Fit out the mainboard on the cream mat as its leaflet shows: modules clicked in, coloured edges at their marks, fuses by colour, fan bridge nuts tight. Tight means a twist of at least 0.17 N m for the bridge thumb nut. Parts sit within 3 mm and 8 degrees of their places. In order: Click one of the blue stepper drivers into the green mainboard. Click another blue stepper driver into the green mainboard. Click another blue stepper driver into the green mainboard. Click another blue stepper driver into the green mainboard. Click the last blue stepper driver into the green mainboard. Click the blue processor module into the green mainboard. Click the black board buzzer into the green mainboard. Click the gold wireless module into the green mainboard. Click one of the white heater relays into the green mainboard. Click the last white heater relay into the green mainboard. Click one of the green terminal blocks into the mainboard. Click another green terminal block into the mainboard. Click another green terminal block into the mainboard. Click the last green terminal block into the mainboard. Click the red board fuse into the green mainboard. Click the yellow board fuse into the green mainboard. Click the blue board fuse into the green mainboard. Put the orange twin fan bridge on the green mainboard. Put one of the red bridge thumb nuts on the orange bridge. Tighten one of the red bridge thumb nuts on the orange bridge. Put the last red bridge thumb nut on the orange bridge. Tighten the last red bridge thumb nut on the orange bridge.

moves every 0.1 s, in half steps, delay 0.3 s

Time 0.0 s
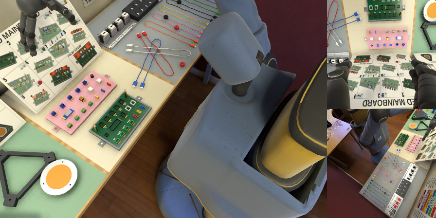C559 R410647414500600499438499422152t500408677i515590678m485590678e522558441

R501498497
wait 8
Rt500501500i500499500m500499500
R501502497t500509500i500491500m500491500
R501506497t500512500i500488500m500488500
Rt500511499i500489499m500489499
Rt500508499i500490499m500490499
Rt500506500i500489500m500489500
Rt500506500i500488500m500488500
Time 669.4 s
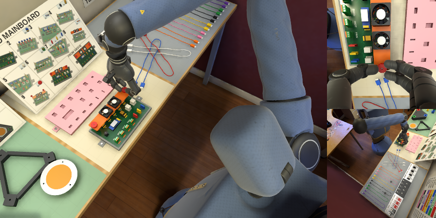C559 R468703396501600499422502563012t500482659i515515660m485518661e569590427

R498496501500510500500e482604561
Re488574541
hold
R500496500
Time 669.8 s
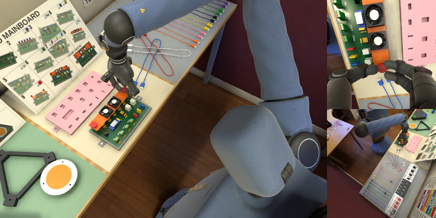C559 R468703396501600499429501570012t500482659i515515660m485518661e568599434

hold
R499498498500500500500
hold
hold
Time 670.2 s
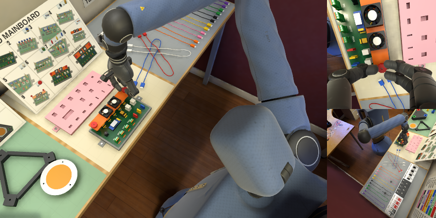C559 R467703396502600498431502572012t500481659i515514660m485518661e566608438

hold
R499498498500500500500
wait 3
Rt500510495i500492495m500487493
Rt500505498i500496498m500494497
Rt500499500i500501500m500501500
Rt500498500i500502500m500502500
Rt500497500i500504500m500504500
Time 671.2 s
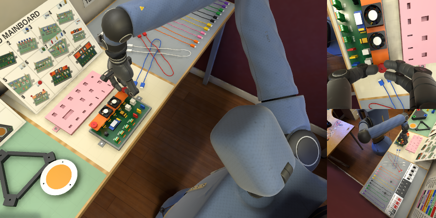C559 R467703396502600498430503571012t500481659i515514660m485517661e566608438

Rt500495500i500505500m500505500
Ri500506500
Rm500502499
Ri500503500
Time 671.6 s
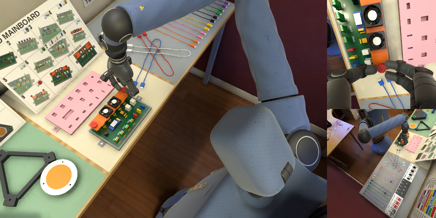C559 R467703396502600498430503572017t500479659i515517660m485520661e566608438

hold
hold
R501488497
R501476497503502501500t500499500i500501500m500501500e509480492
R507456496503498501500t500498500i500502500m500502500e522446475
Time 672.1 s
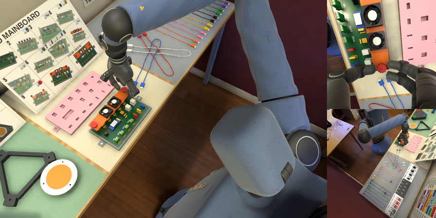C559 R467703396502600498430503572025t500475659i515522660m485523660e566608438

R518434491502488499500t500499500m500501500e539414457
R536418487500470500500t500491500i500509500m500509500e558412457
R557416481500454500500t500498500i500503500m500503500e571432470
R572422479500442500500t500492500i500508500m500508500e580450481
